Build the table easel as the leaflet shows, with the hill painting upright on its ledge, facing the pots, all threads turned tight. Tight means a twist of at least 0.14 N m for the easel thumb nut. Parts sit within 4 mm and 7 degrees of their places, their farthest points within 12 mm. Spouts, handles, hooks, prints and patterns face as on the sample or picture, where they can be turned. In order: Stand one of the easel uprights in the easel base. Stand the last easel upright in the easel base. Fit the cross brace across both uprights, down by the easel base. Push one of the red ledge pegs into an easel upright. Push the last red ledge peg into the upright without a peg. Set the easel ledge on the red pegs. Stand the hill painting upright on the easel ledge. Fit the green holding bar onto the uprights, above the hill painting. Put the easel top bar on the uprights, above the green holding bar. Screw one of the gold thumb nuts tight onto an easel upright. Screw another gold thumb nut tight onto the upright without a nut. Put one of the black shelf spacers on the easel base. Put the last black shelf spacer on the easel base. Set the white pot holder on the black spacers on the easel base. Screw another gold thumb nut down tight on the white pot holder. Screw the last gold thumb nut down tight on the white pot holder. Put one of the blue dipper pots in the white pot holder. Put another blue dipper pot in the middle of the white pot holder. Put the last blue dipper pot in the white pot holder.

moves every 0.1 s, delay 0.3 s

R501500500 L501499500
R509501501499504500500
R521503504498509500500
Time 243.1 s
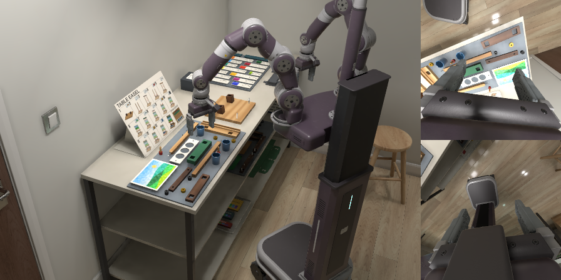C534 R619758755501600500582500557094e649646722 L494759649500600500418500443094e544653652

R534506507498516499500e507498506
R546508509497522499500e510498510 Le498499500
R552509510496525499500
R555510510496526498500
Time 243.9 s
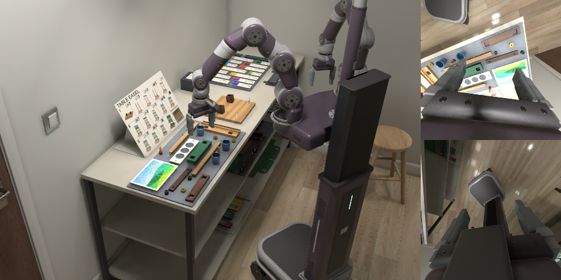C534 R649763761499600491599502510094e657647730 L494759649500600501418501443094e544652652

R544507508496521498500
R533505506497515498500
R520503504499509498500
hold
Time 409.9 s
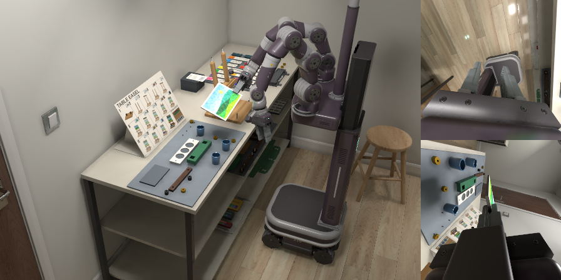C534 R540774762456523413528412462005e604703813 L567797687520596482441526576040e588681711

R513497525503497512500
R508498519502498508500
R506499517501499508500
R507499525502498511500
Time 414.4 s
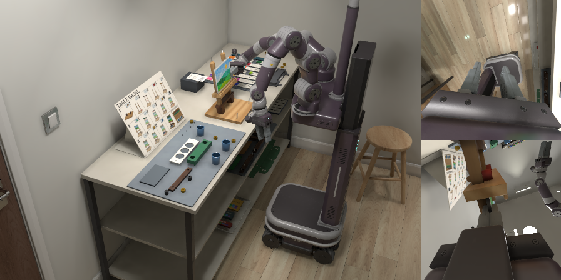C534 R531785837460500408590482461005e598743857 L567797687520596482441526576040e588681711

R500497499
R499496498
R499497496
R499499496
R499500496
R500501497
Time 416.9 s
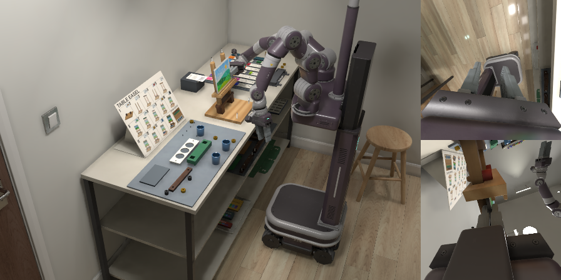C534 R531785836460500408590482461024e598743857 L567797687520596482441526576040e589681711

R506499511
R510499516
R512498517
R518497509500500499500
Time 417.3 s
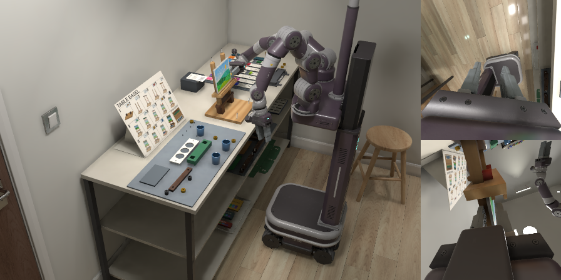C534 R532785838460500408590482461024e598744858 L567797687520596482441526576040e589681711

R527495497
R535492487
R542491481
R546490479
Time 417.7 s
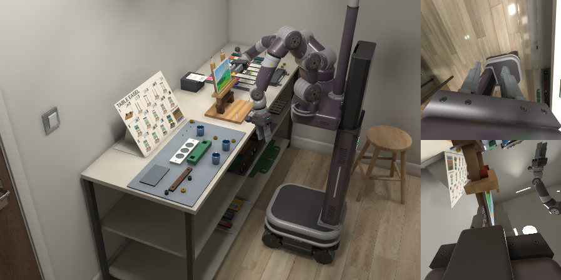C534 R540784842459500409590481460024e603740861 L567797687520596482441526576040e589681711

R547490479
R547490479501499500500
R547490478
R546491478
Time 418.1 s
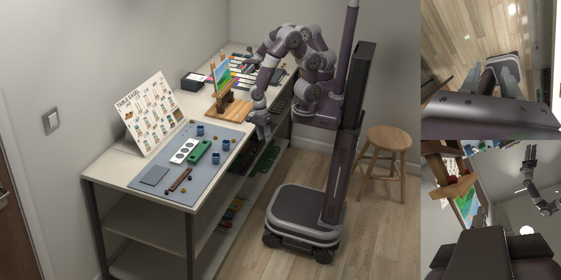C534 R558780834459500409589481459024e612726858 L567797687520596482441526576040e588681711

R544491480
R537492483
R528494487
R517496492
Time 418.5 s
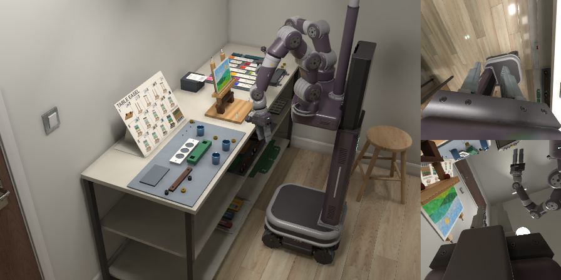C534 R577776826458501409589482459024e622716854 L567797687520596482441526576040e588681711

R508498497
hold
hold
hold
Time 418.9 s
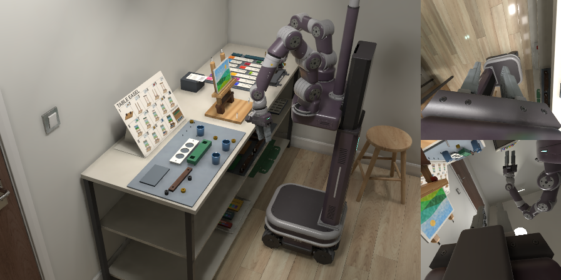C534 R585775822459500409590482459024e626712852 L567797687520596482441526576040e588681711

hold
hold
R500500499
hold
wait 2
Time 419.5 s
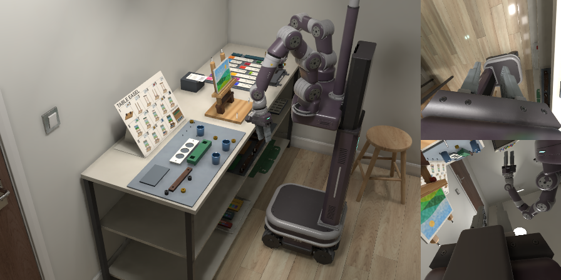C534 R585775822459500409590482460024e626712852 L567797687520596482441526576040e588681711

B500501503
B500504513
R501499499 B500508528
B500512543
B500515555
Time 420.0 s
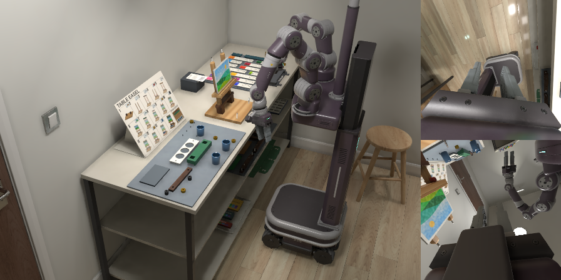C534 R584775821460500408590482461024e625712851 L567796686520596482440526576040e589681710

B500518563
B500520570
B500520573
B499520573
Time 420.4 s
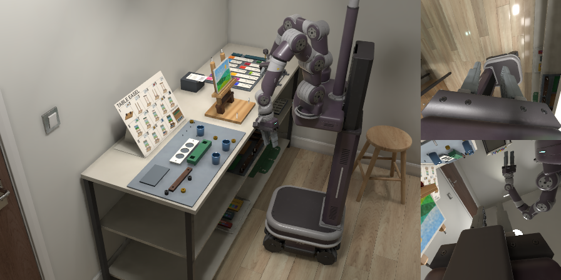C534 R575775806473500404595482473024e609712840 L576797670522596485431526567040e596681695

B499519569
B500518563
B500515554
B500512542
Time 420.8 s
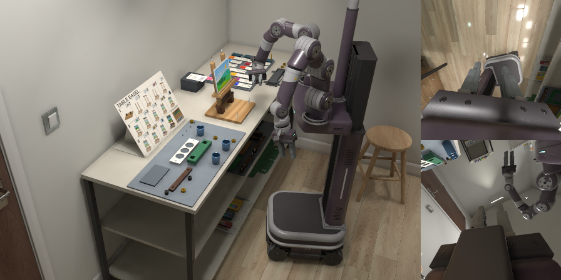C534 R564775781494500400598482494024e590712821 L595797648525596490418526551040e608681676

B500508528
B500503513
hold
hold
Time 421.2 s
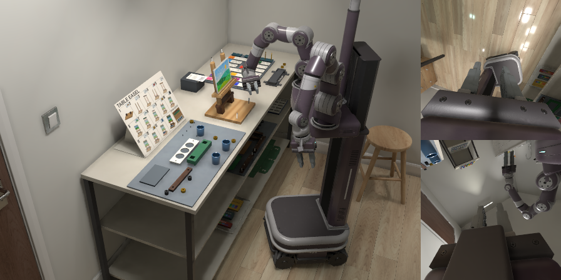C534 R560775761509501400598482509024e581712808 L610797635526596494411526538040e618681667

hold
hold
hold
hold
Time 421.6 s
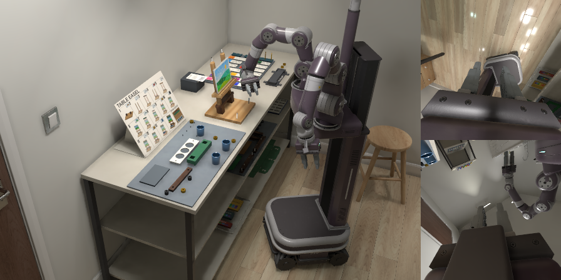C534 R560775761510500401598482510024e581712808 L612796635526596494411526537040e618681667

hold
R493504493503501500537
R484508484507503500500
R475513476510505500500
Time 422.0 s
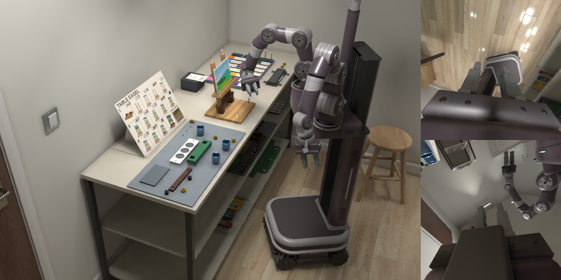C534 R560775760510500401598482510024e581712808 L612797634526596494411526537040e618681666

R468516470513506501500
R464518467514506501500
R464519467515507500500
R464519468515507500500
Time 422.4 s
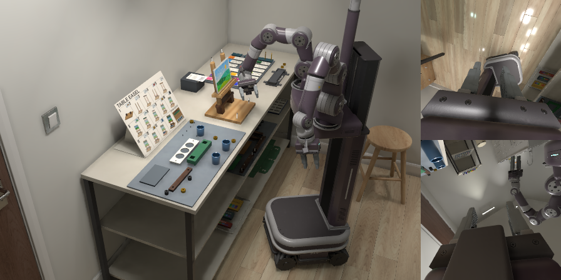C534 R552780753506511401598481504061e578711801 L612797634526596494411526537040e618681667

R463518468515507501500
R463518467515507501500
R464519467515508501500
R464518468515508501500
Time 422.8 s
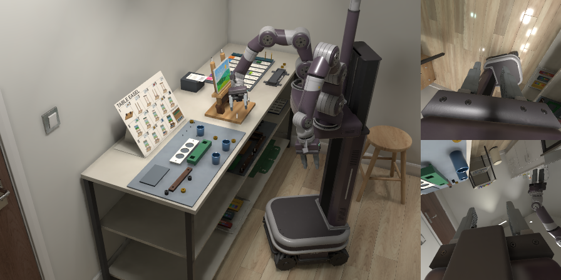C534 R537788738499533405598482492061e575711790 L612797634526596494411526537040e618681667

R464518468515507501500
R464517468515507501500
R464517469515507501500
R464517469515508501500
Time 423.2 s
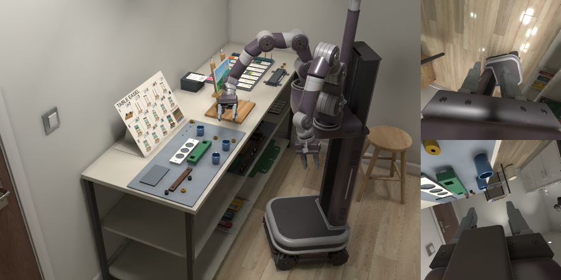C534 R521797724490553415597486480061e570714778 L612797634526596494411526537040e618681667

R464517469515508501500
R466516470514507501500
R468515472513506501500
R475511478510505502500
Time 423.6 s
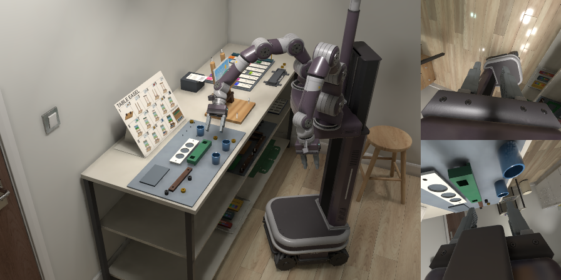C534 R506805710483570430595492469061e564720766 L612797634526596494411526537040e619681667

R483507486507504502500
R492502494
R498499498501501501500
hold
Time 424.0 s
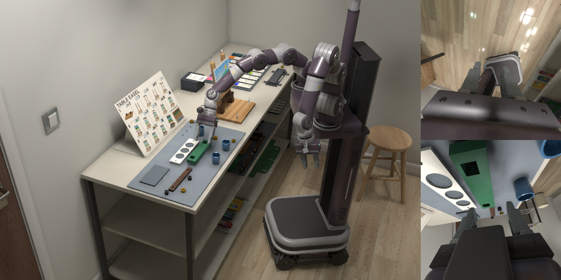C534 R494812699478581445592499462061e560729756 L612797634526596494411526537040e619681667

R500499501
R500501502
R500505503
R500509505
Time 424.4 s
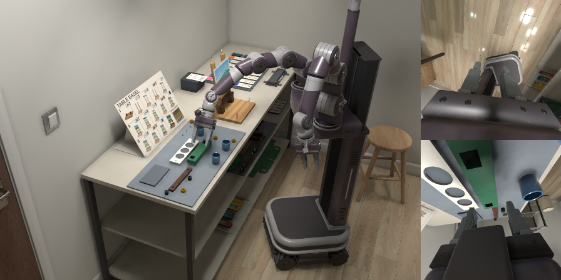C534 R493812698477582447592500460061e560729755 L612797634526596494411526537040e619681667

R500512505500501500500
R500513504
R500514503
R500515502500500500500
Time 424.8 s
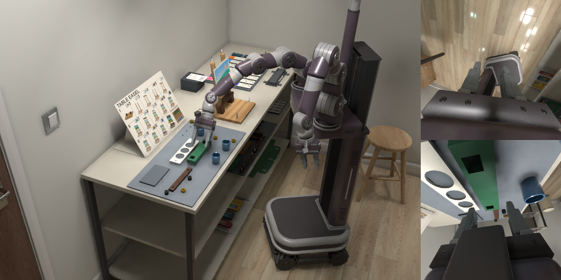C534 R492815699477582447592500460061e559732755 L612797634526596494411526537040e619681667

R501514501
R501512501
R501506501500500500500
hold
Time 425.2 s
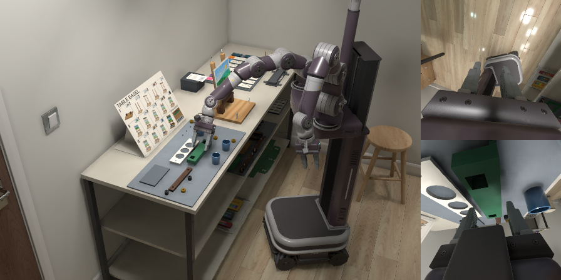C534 R492822700477582448592500460061e558737755 L612797634526596494411526537040e619681667

hold
R501499501500500500460
R501499501500500500460
R501499501500500500460
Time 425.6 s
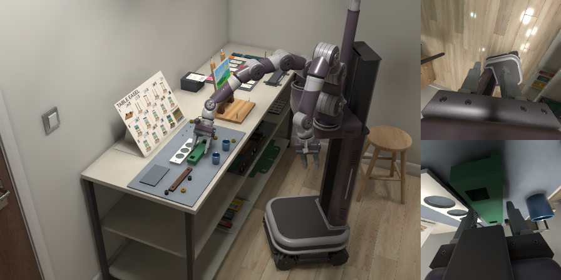C534 R492825700477582448592500460061e558738755 L612797634526596494411526537040e619681667

R501498501500500500490
R500497501500500500490
R500491501500500500490
R501484501
R501479501
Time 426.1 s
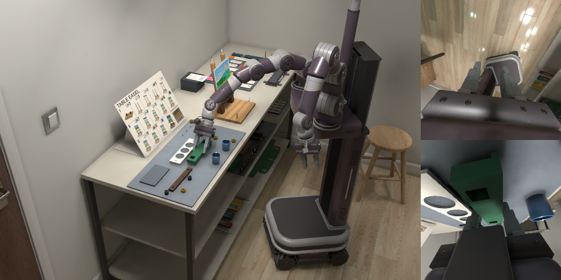C534 R492825700477582448592500460044e558738755 L612797634526596494411526537040e619681667

R501478501
R501480501
R501485501
R501492501
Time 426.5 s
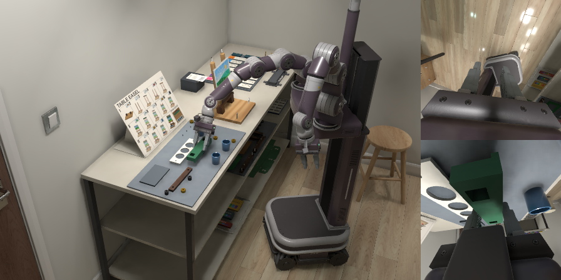C534 R492818700477582448592500460044e558733755 L612797634526596494411526537040e619681667

R501496501
hold
hold
hold
